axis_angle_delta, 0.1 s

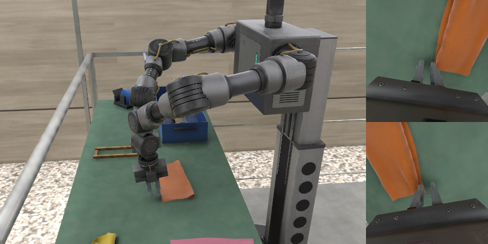R 518 3 28, -12 4 -99, 99 2 -12, 17. L 519 200 27, -13 -3 -99, -99 -1 13, 16. Base. Camera 615 1271 786, -16 -90 -41, -98 18 0

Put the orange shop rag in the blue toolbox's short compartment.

right position: -0.4 0.1 1.8; rotation: -0.09 -1.00 -0.01 2.9; gripper: 2.2
left position: -0.4 0.1 1.8; rotation: -0.08 -1.00 0.00 2.6; gripper: 2.3
base: 0.0 0.0 0.0
